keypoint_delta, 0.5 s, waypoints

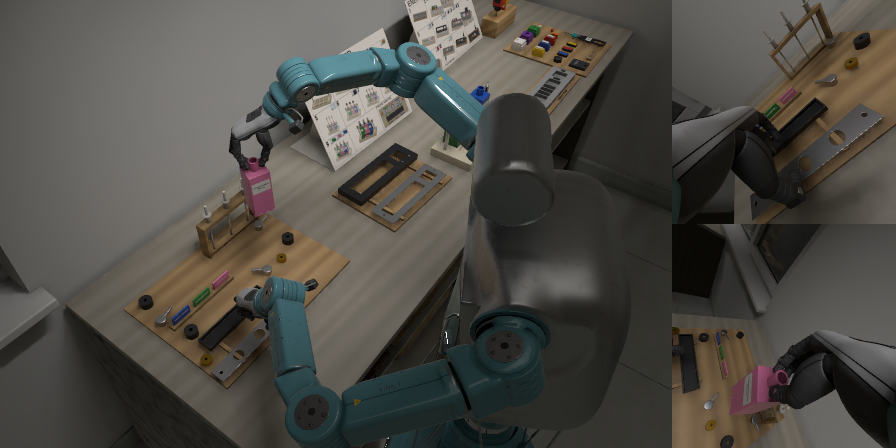R -176 791 961, 0 100 0, -100 0 2, 16, tips 14 31 124, 24 62 126, 7 62 125. L -172 1069 732, 0 100 0, 80 0 -60, 32, tips 16 -14 112, 16 -79 109, 7 -44 74. Base. Camera 1139, 0 72 70, 100 -1 0

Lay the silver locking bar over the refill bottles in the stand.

R500500500485500500515500500t504514496i498489497m500496499 L499518501497500502504500497t499499497i500500499m500500500 B500500500
